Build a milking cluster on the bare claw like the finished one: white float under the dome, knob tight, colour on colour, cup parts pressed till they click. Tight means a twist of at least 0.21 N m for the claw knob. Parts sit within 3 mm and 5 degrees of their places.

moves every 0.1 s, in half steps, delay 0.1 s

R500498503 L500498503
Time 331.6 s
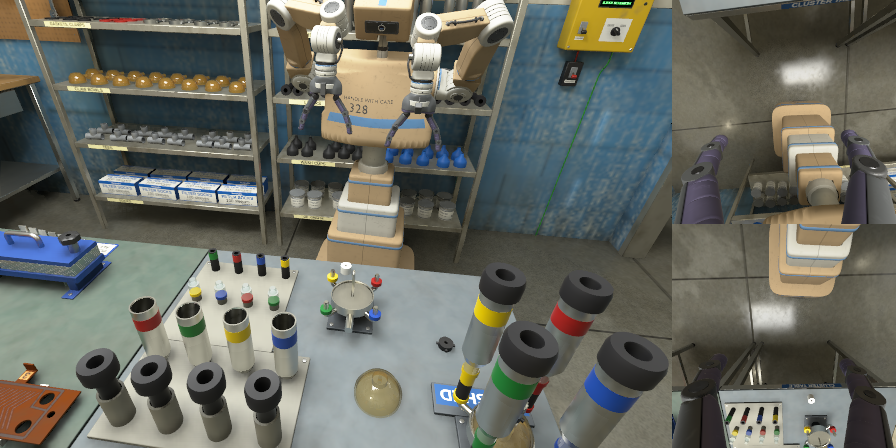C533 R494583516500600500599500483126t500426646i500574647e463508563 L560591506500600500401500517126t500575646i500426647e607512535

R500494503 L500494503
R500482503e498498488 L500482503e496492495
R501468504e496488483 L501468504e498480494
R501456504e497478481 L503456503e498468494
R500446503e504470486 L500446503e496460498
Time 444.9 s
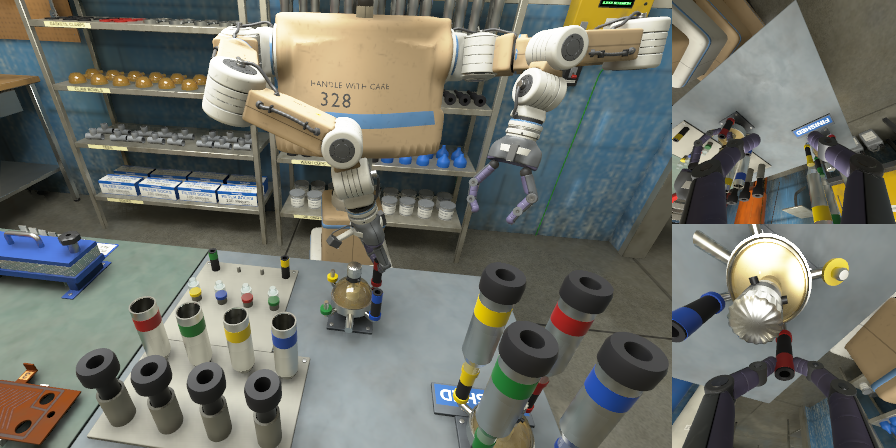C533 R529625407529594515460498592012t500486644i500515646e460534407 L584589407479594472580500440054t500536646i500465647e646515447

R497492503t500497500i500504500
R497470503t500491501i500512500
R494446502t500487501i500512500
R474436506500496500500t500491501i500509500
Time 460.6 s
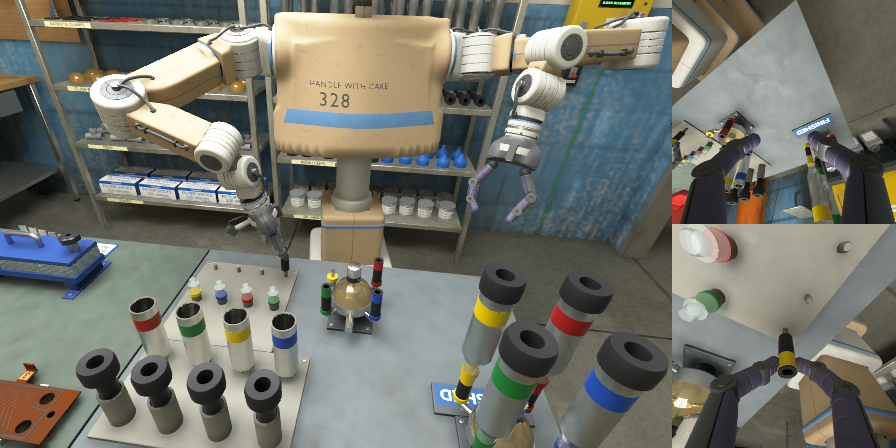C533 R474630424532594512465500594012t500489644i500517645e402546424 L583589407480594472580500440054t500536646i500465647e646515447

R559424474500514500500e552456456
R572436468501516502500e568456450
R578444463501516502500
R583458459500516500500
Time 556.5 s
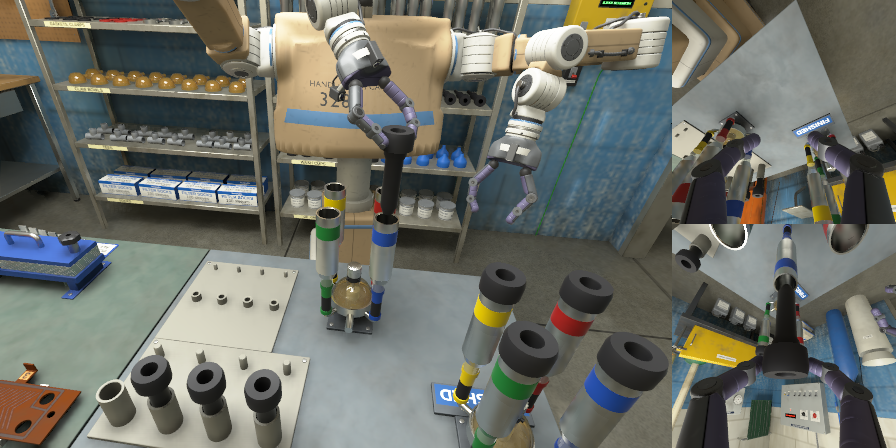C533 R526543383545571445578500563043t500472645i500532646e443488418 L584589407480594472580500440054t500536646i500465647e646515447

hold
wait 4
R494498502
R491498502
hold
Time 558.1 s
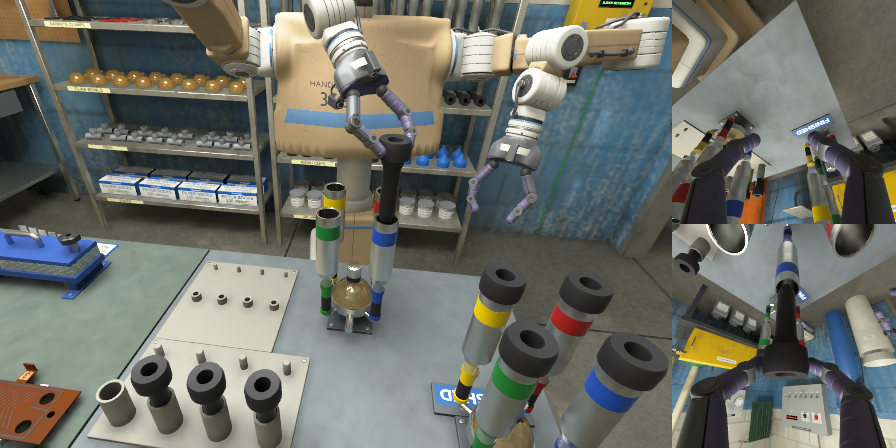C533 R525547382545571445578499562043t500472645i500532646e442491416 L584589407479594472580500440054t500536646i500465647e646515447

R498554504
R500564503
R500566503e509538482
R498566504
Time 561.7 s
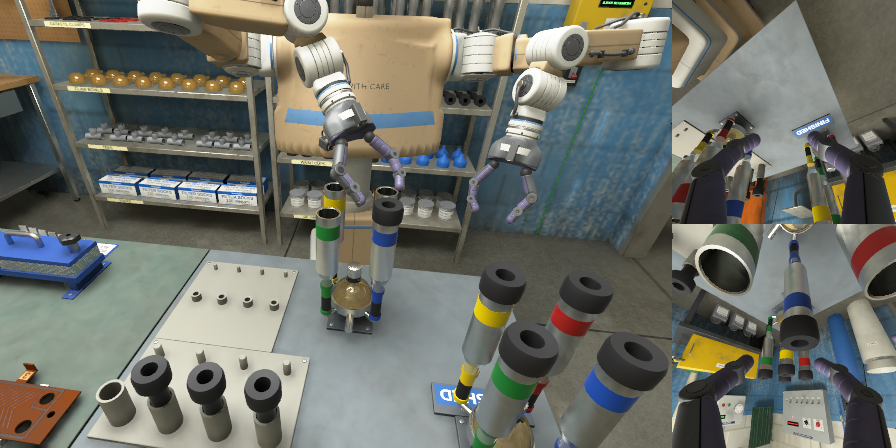C533 R520564379545571445578499563070t500457646i500543647e439502411 L584589407479594472580500440054t500536646i500465647e646515447

R402502446
R404510448
R402518449498500501500e415534527
R402520449
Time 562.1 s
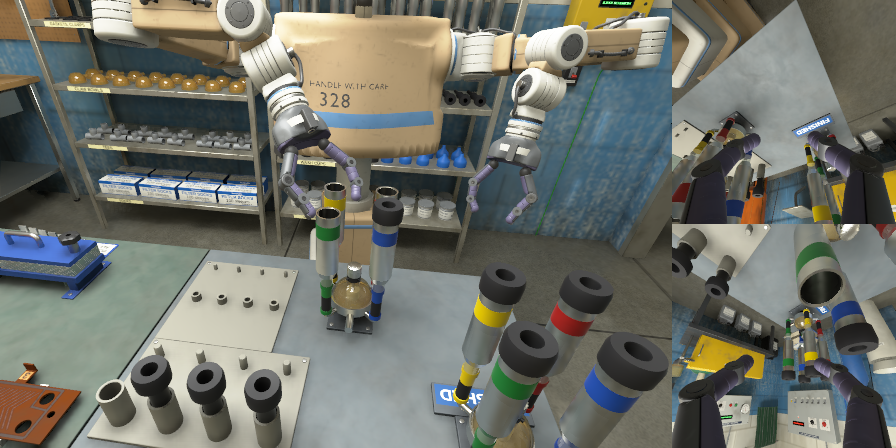C533 R501565368545571446578499563070t500457646i500543647e419507414 L584589407479594472580500440054t500536646i500465647e646515447

R404522448
R405526449
R405532449
R406534451
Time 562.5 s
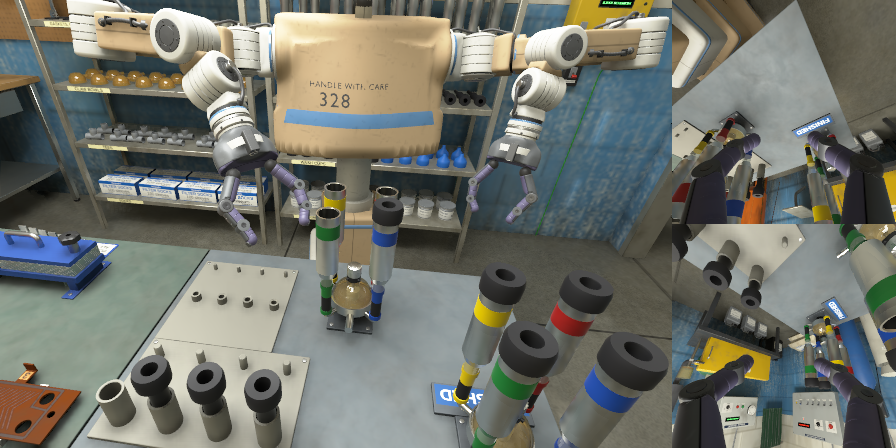C533 R481571357545571446578499563070t500457646i500543647e404515421 L584589407479594472580500440054t500536646i500465647e646515447

R408536450
R409538451e476524518
R413542453e486518512
R414546454
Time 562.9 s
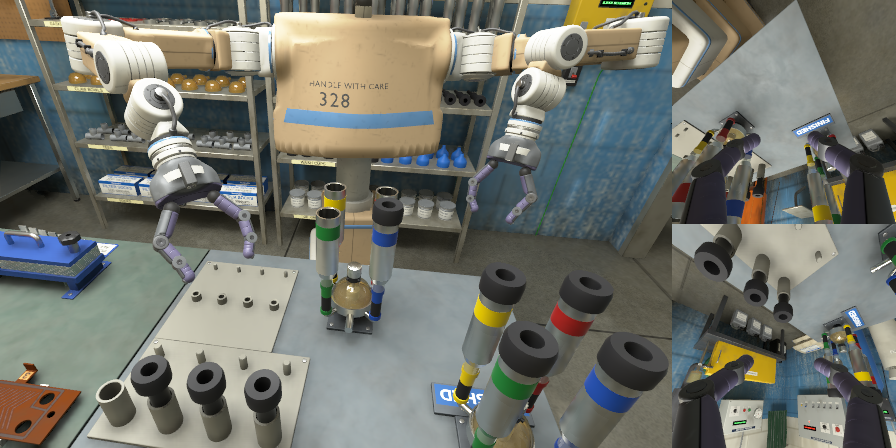C533 R462579346545571446578499563070t500457646i500543647e396521426 L583589407480594472580500440054t500536646i500465647e646515447

R416552456498502501500
R419558456
R427570460
R436576465
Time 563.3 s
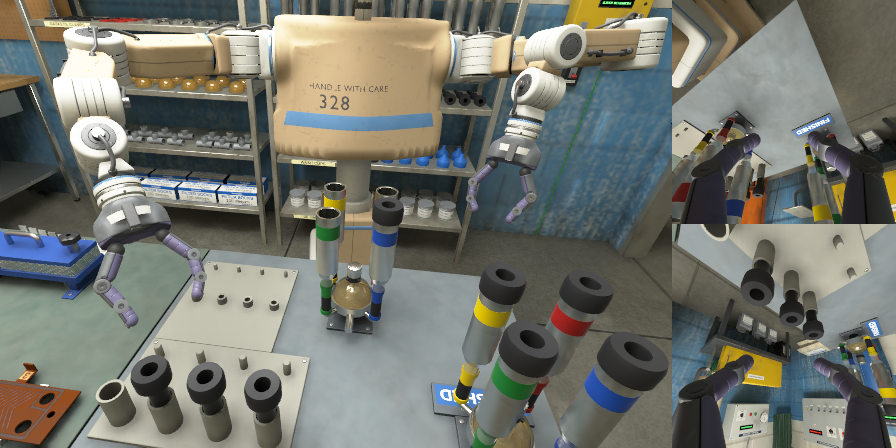C533 R445591337544571445578499563070t500457646i500543647e395526427 L583589407480594472580500440054t500536646i500465647e646516447

R458580478
R478580490
R490566498
R498542501
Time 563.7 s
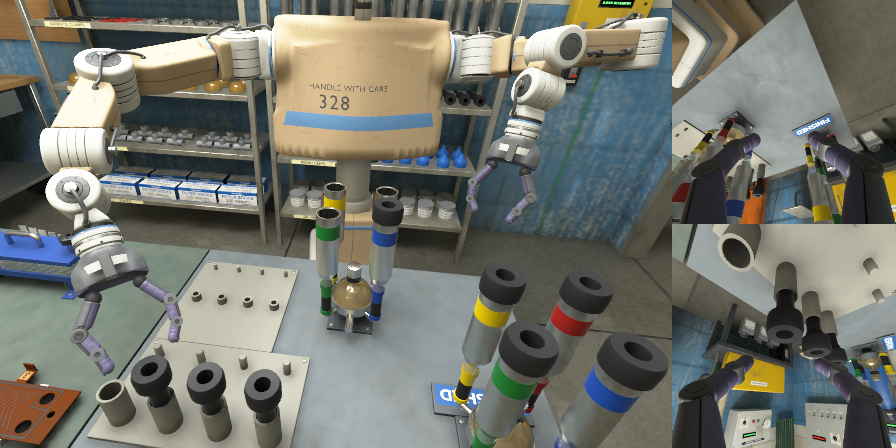C533 R437608332544571445578499563070t500457646i500543647e398535424 L583589407480594472580500440054t500536646i500465647e646516447

R501518502
R503504503
hold
hold
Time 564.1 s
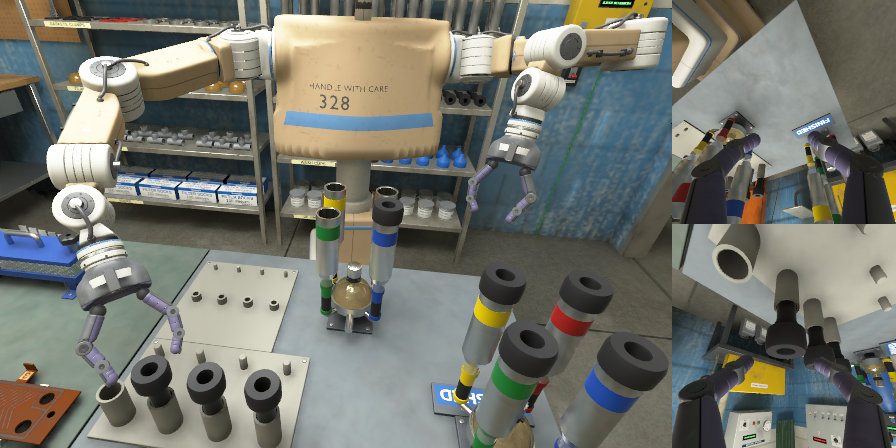C533 R437612332544571445578500562070t500457646i500543647e400539423 L583589407480594472580500440054t500536646i500465647e646516447

hold
hold
R503496503
hold
R503496503
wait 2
R501508502t500505500i500495500
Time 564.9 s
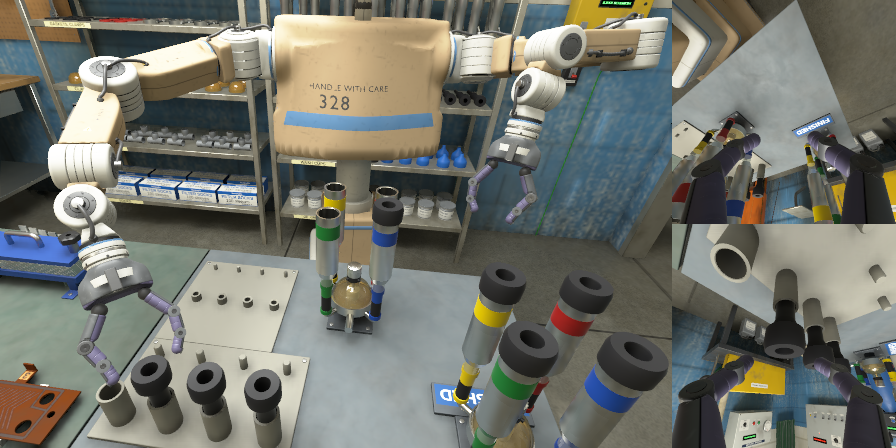C533 R438612332544571445578500562070t500457646i500543647e400539423 L583589407480594472580500440054t500536646i500465647e646516447

R501520502
R503528503t500505500i500495500
R500524503t500505500i500495500
R500518503t500505500i500495500
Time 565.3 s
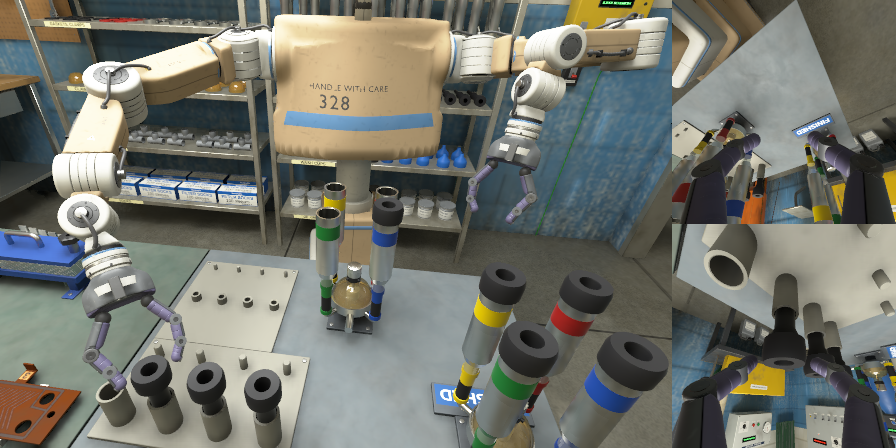C533 R438616332544571445578500562060t500462646i500538647e401541423 L583589407480594472580500440054t500536646i500465647e646516447

R501508502t500505500i500495500
R501502504498500501500t500505500i500495500
Rt500505500i500495500
R500496503t500501500i500499500
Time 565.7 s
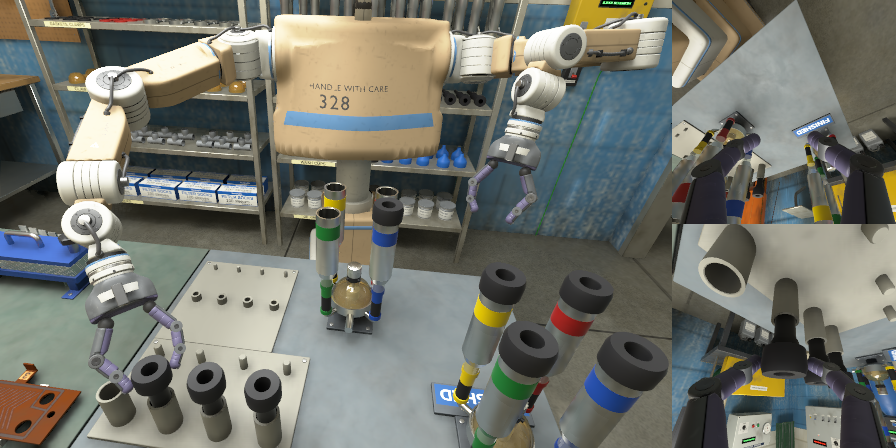C533 R438618332544571445578500562049t500467646i500533647e402543422 L583589407480594472580500440054t500536646i500465647e646516447

Rt500516496i500476493
Rt500531488i500455480
R500492503t500542479i500443465
R500472503
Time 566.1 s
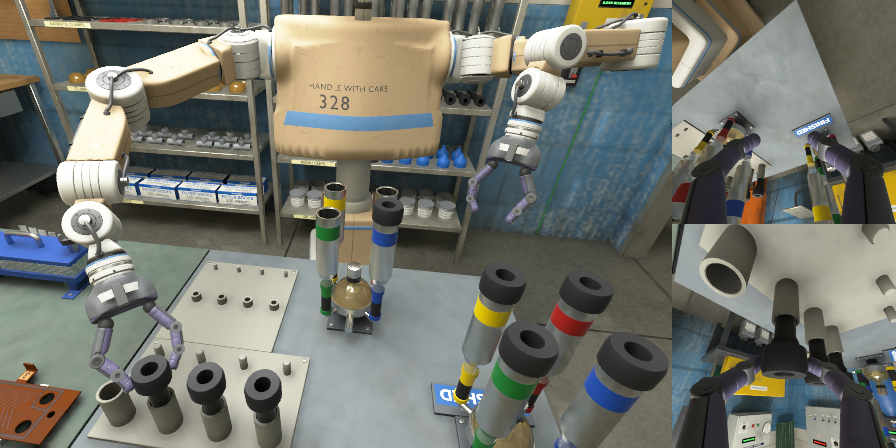C533 R438618332544571445578500562044t500470646i500531646e402543422 L583589407480594472580500440054t500536646i500465647e646516447

R500448503i500443465
R503430503t500540480
R501418504
R503410503500498500500
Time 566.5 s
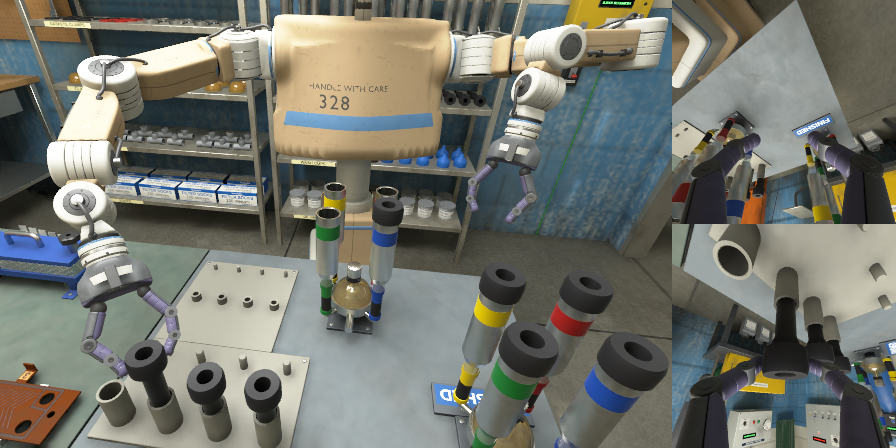C533 R438608332544571444578501562043t500471645i500531646e399538424 L583589407480594472580500440054t500536646i500465647e646516447

R505410506500496500500
R517402514500492500500
R530396527502488499500
R546398539502484499500e495444510
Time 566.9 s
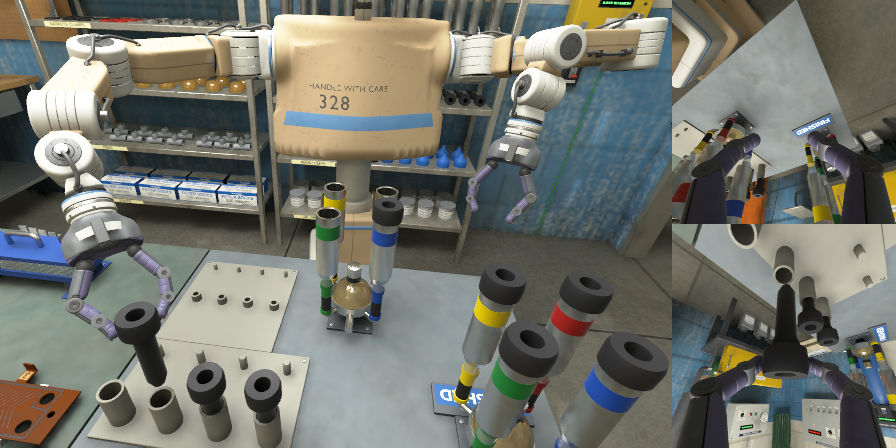C533 R440589333546570446576501565043t500471645i500531646e396529426 L583589407480594472580500440054t500536646i500465647e646516447

R555406550500484500500e495448512
R566412557500482500500e496458511
R570420561500480500500
R573426561500480500500
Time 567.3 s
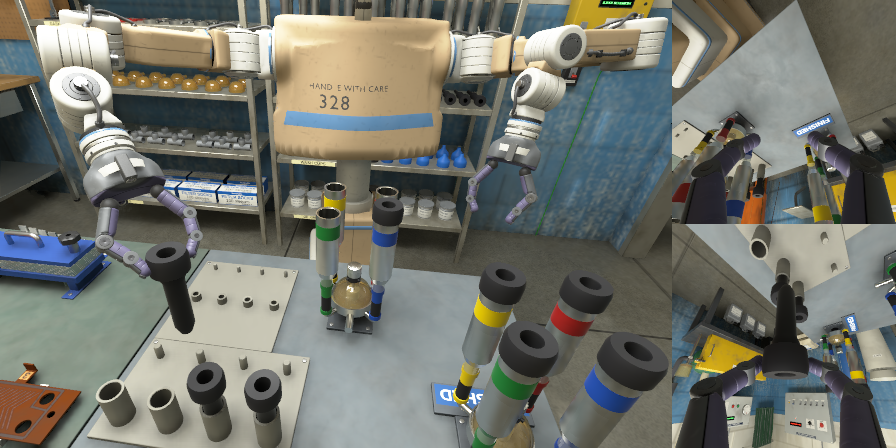C533 R452571343552570451568501573043t500471645i500531646e394519429 L583589407480594472580500440054t500536646i500465647e646516447

R574432563502478499500
R578434565502478499500
R581436568500476500500
R582440569500476500500
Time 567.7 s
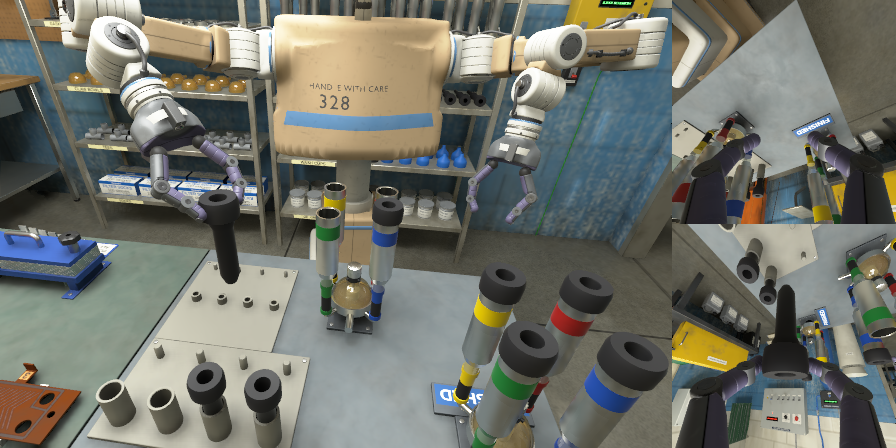C533 R467558356558570459557500582043t500471645i500531646e394513431 L583589407480594472580500440054t500536646i500465647e646516447

R582444569500476500500
R582448569502478499500e527466488
R583450571502478499500e531464487
R582452569500478500500
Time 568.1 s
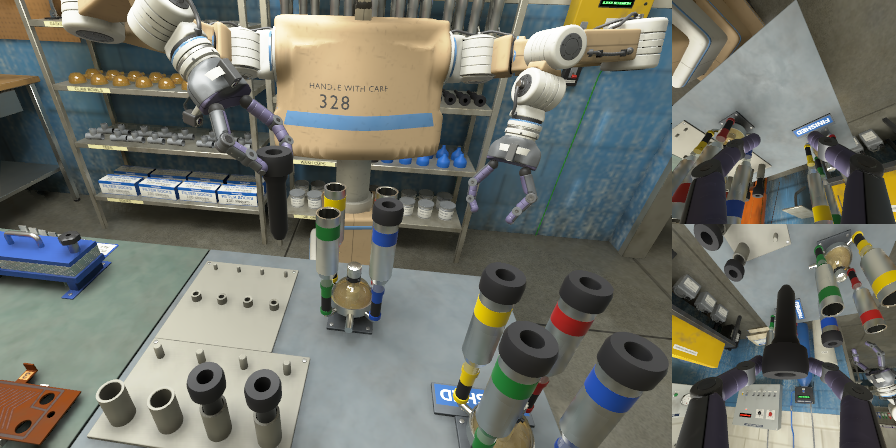C533 R484547370564570469543501590043t500471645i500531646e398507429 L584589407480594472580500440054t500536646i500465647e646516447

R583456571500478500500
R585458572500478500500
R586462574502478499500
R587466575502480499500
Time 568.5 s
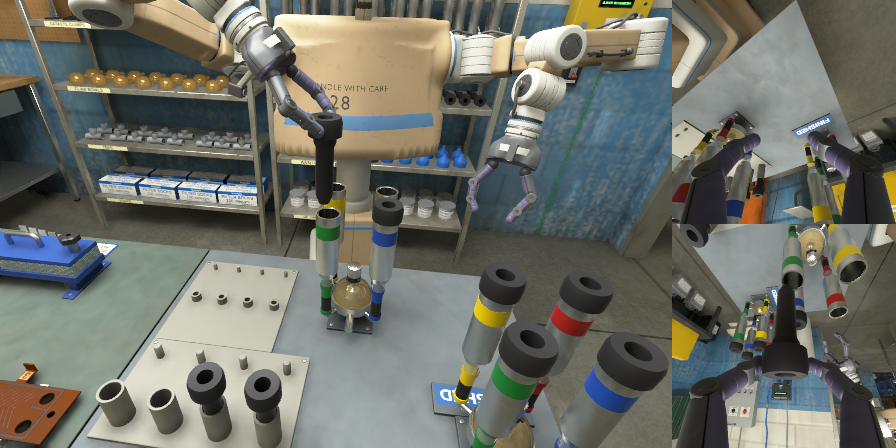C533 R501539385567571479529501596043t500471645i500531646e405500426 L584589407480594472580500440054t500536646i500465647e646516447

R586472574500482500500
R587482575500482500500e561472482
R586494574500484500500e561478482
R571518563500486497500e553494479
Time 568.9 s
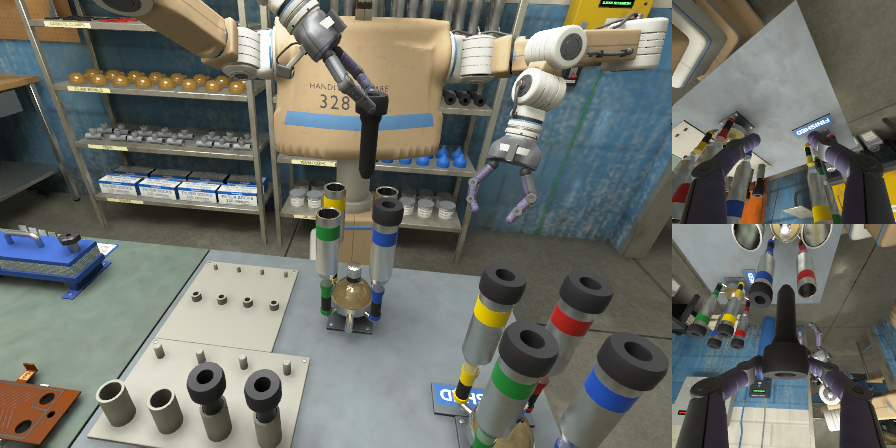C533 R519534400569571488517500599043t500471645i500531646e416494422 L584589407480594472580500440054t500536646i500465647e646516447

R549536542500490497500
R522544523
R505538509
R497522503
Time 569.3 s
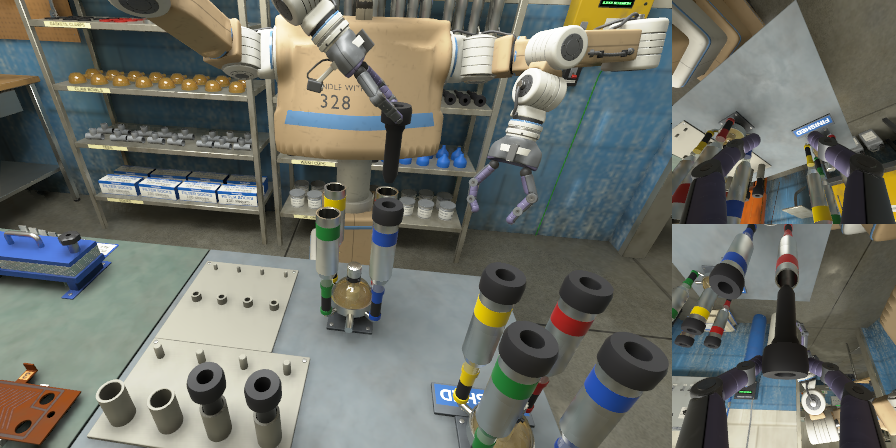C533 R529542407570571492511500599043t500471645i500531646e424495418 L584589407479594472580500440054t500536646i500465647e646516447

hold
hold
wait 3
R494498502
hold
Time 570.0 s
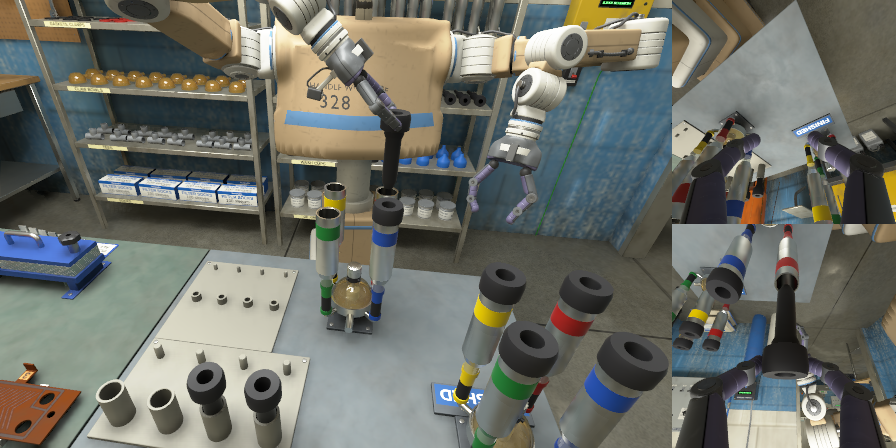C533 R529544407570571492511500599043t500471645i500531646e424497417 L584589407479594472580500440054t500536646i500465647e646516447

hold
hold
R498502501501500502500
R500508500
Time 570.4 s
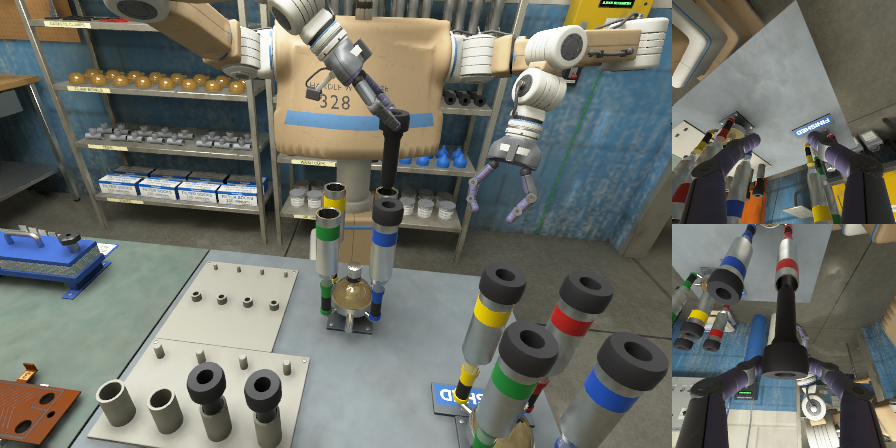C533 R528544407570571492511500599043t500471645i500531646e424497417 L584589407479594472580500440054t500536646i500465647e646516447

R498512501501500502500
R498516501
R497528503
R497542503
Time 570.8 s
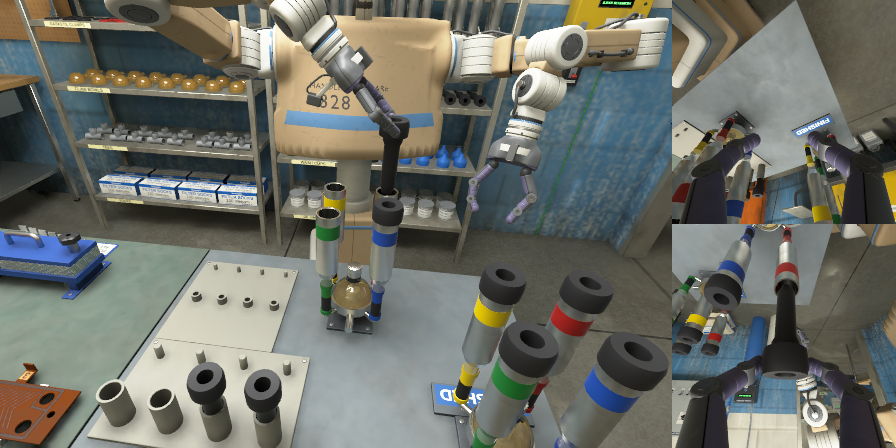C533 R528547407570571493511499599043t500471645i500531646e424498417 L584589407479594472580500440054t500536646i500465647e646516447

R497556503
R498562501
R497566503
R497566503
